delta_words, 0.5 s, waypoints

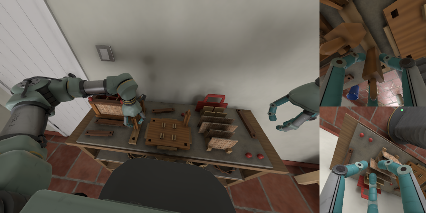R 418 303 216, 0 100 0, -99 0 13, 26, tips 0 -21 146, 18 10 146, -18 10 146. L -135 477 349, 0 100 0, 99 0 -12, 34, tips 0 24 147, 23 -13 147, -22 -12 147. Base. Camera 568, 0 72 70, 100 0 0

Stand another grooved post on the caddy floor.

R right 0 open 1t500500500i500500500m500500500 L right 0 close 22t500491497i491505497m510506496 B500500500
